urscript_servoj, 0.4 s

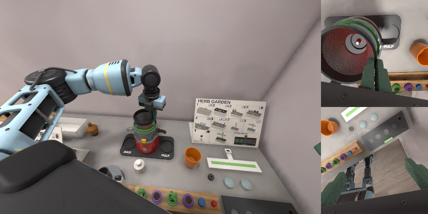R joints -4 135 43 116 -45 85 -132, 348 -256 1245, 0 0 -100, 0 -100 0, 110. L joints 112 45 -94 104 95 -90 62, 472 221 1059, 1 0 -100, 6 -100 0, 4. Torso joints 488. Base. Head 23 38. Camera 131 35 1424, 72 31 -62, 40 -92 0
servoj([-0.0625, 2.3581, 0.7462, 2.0287, -0.7839, 1.4773, -2.2983]) # right
rq_move(0) # right
servoj([1.9613, 0.7886, -1.6409, 1.8079, 1.6601, -1.5643, 1.0740]) # left
rq_move(246) # left
set_torso([0.488])
set_base([0.000, 0.000, 0.0000])
set_head([0.4091, 0.6622])

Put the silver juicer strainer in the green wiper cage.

servoj([-0.0591, 2.3575, 0.7474, 2.0284, -0.7830, 1.4795, -2.2980]) # right
servoj([1.9575, 0.7900, -1.6795, 1.8163, 1.6439, -1.5229, 1.0779]) # left
rq_move(255) # left
set_base([0.000, 0.000, 0.0001])
